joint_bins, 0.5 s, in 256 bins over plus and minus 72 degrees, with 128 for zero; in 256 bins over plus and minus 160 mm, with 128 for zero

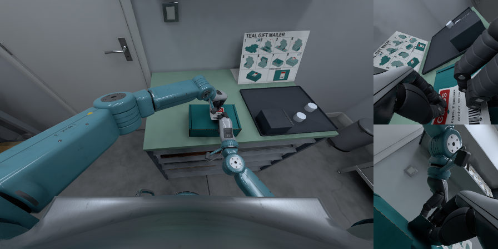R joints -7 18 -31 111 96 36 -89, 465 -154 105, 83 -2 -56, 56 0 83, 0, tips 15 42 124, 21 53 125, 4 53 125. L joints 72 -7 -86 52 60 -40 9, 543 -155 94, 9 -5 -99, -56 82 -9, 0, tips 12 -42 123, 22 -47 125, 3 -51 125. Torso joints 378. Base. Head 0 56. Camera 115 1 582, 56 0 -83, 0 -100 0

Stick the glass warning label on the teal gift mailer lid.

128 128 128 128 128 128 128 0 128 128 128 128 128 128 128 128 128 128 128 128 128 128 128 128 1 132 106 116 125 143 120 129 136 124 128 128 128 128 128 128
